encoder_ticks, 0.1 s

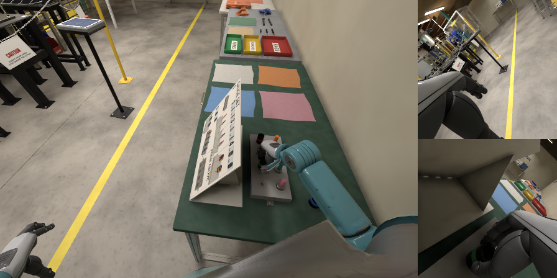R joints -10 24 6 119 12 -68 20, 392 -353 926, 5 -1 -100, 98 -22 5, 29, tips 16 24 124, 22 67 125, 4 69 125. L joints -30 22 11 134 12 -55 17, 332 332 952, 20 2 -98, -97 -10 -20, 96, tips 15 12 123, 21 -106 124, 4 -106 125. Torso joints 438. Base. Head -20 49. Camera 105 -27 1492, 62 -23 -75, -35 -94 0
1929,2320,2113,3404,2189,1274,2279,29,16,24,124,22,67,125,4,69,125,1712,2299,2173,3573,2188,1421,2236,96,15,12,123,21,-106,124,4,-106,125,438,0,0,2048,1818,2603

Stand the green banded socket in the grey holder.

1928,2318,2112,3398,2186,1282,2278,14,17,36,121,21,59,123,4,65,124,1711,2298,2173,3573,2188,1422,2236,96,15,12,123,21,-106,124,4,-106,125,438,0,0,2048,1816,2602
